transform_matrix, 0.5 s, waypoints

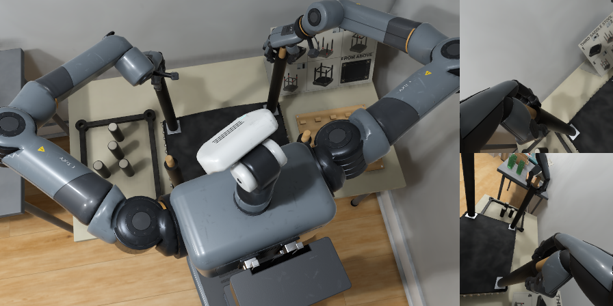R 484 -291 464, -7 -9 -99, 61 78 -12, 35, tips 18 21 123, 26 74 125, 6 72 125, -14 66 121. L 550 72 463, -9 3 -100, -93 35 10, 35, tips 17 -21 123, 26 -72 125, 6 -74 125, -14 -64 121. Base. Camera -111 105 1550, 32 -12 -94, -37 -93 0
right matrix: -0.789 0.610 -0.075 0.484 0.615 0.784 -0.090 -0.291 0.004 -0.117 -0.993 0.464; gripper: 0.035; thumb: 0.018 0.021 0.123; index: 0.026 0.074 0.125; middle: 0.006 0.072 0.125; ring: -0.014 0.066 0.121
left matrix: -0.349 -0.932 -0.094 0.550 -0.937 0.348 0.025 0.072 0.009 0.097 -0.995 0.463; gripper: 0.035; thumb: 0.017 -0.021 0.123; index: 0.026 -0.072 0.125; middle: 0.006 -0.074 0.125; ring: -0.014 -0.064 0.121
base: 0.000 0.000 0.000

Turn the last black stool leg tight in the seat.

right matrix: -0.918 -0.394 0.034 0.484 -0.395 0.913 -0.101 -0.293 0.009 -0.106 -0.994 0.464; gripper: 0.046; thumb: 0.018 0.015 0.123; index: 0.026 0.078 0.125; middle: 0.006 0.079 0.125; ring: -0.015 0.078 0.121
left matrix: 0.655 -0.753 -0.068 0.552 -0.756 -0.650 -0.074 0.071 0.011 0.100 -0.995 0.463; gripper: 0.047; thumb: 0.017 -0.015 0.123; index: 0.026 -0.078 0.125; middle: 0.006 -0.078 0.124; ring: -0.015 -0.077 0.121
